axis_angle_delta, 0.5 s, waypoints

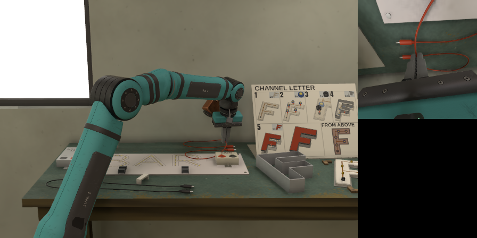R 713 -583 38, 25 4 -97, -15 99 0, 2. Camera -915 -343 533, 97 -3 -24, -3 -100 0

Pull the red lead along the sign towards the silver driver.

position: -2.6 12.9 11.7; rotation: 0.04 -0.02 1.00 3.7; gripper: 0.0
